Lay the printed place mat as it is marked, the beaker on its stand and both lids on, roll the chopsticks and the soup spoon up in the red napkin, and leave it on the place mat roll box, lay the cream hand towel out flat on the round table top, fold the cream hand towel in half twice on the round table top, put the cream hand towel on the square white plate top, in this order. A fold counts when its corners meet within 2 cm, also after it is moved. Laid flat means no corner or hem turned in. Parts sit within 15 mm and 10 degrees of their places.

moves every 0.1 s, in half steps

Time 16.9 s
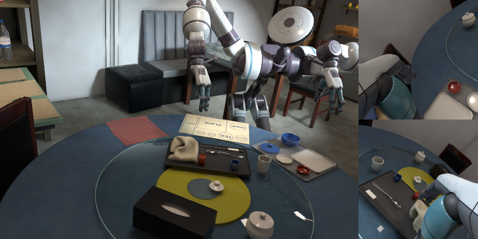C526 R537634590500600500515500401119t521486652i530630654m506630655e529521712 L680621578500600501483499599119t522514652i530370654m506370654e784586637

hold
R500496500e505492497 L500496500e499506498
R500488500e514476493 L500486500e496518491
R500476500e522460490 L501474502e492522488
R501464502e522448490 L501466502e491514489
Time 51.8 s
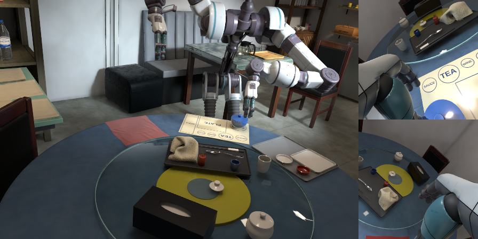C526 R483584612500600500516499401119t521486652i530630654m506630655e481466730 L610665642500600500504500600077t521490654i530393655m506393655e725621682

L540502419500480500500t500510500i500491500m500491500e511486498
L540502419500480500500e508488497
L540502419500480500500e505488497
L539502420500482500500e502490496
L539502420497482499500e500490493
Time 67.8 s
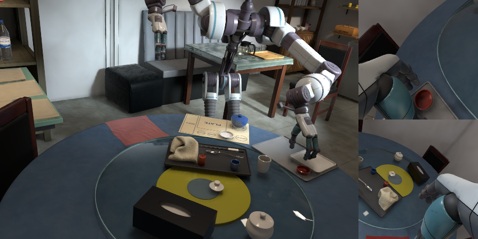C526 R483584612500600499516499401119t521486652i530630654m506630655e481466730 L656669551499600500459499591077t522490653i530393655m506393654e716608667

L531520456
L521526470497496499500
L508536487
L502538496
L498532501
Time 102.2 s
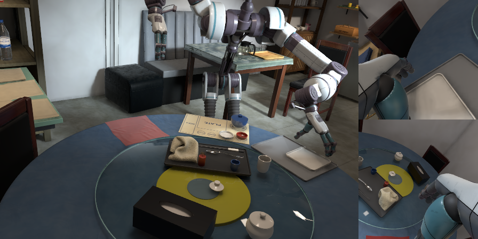C526 R483584612500600500516499401119t521486652i530630654m506630655e481466730 L679675576500600500444500583119t521532641i530353642m506353643e737613688

hold
Lt501499501
Lt500497502i498503503m499513503
Lt501492506i495509507m499547500
Lt499487508i493514509m501581472
Lt501485508i494515507m503571453
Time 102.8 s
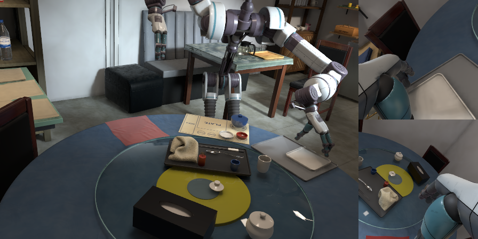C526 R483584612500600500516499401119t521486652i530630654m506630655e481466730 L679675576500600500444500583119t521527645i526358647m506387645e737613688

Lt504490505i497510504m501539457
Lt501495503m501513476
Lt499498501m501504490
hold
hold
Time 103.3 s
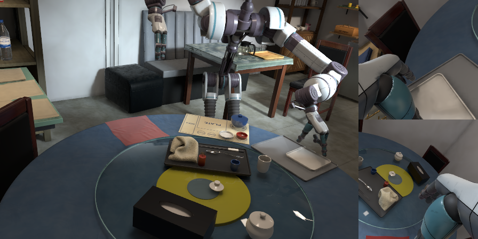C526 R483584612500600500516499401119t521486652i530630654m506630655e481466730 L679675576500600500444500583085t522514652i522371653m508446594e737613688

Lm500500499
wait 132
L501498502500504500500t500498501i500510502
L504498502500512500500t500495501i500513502
L507498503497522499500t500491501i500514501
L510498505496528501500t499489501i499511500
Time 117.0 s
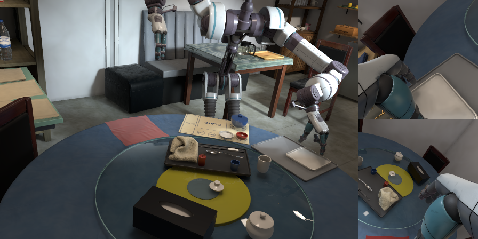C526 R483584612500600500516499401119t521486652i530630654m506630655e481466730 L680675576500600499453501588071t522507653i522386654m508446593e739612689

L511498510496534501500t499489500i499510500
L511496510497536502500i500510500
L512498507497538502500t500496498i500511500e534476530
L512498507497538502500t500494500i500506500
L510498508497538502500t500491500i500505500
